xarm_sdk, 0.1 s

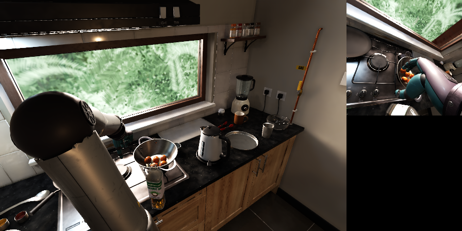R 533 -72 297, 1 1 -100, 90 -44 1, 66, tips 15 8 124, 24 89 126, 6 89 125, -10 40 66, -21 39 60. Base. Camera -139 25 790, 77 -44 -46, -52 -86 -5
arm.set_servo_cartesian([533.1, -71.9, 297.0, 179.6, -1.1, 63.9])
arm.set_gripper_position(585)
arm.move_thumb(15.0, 8.0, 124.4)
arm.move_index(23.8, 89.0, 125.7)
arm.move_middle(6.1, 89.3, 125.5)
arm.move_ring(-9.8, 40.5, 66.2)
arm.move_little(-21.2, 39.3, 59.9)
base.move(0.0, 0.0, 0.0)

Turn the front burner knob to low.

arm.set_servo_cartesian([536.4, -66.8, 277.3, 181.0, -1.5, 51.9])
arm.set_gripper_position(525)
arm.move_thumb(15.1, 13.0, 124.7)
arm.move_index(23.8, 90.0, 125.7)
arm.move_middle(6.1, 89.2, 124.5)
arm.move_ring(-9.8, 40.6, 66.1)
arm.move_little(-21.0, 39.3, 59.9)
base.move(0.0, -0.1, 0.0)
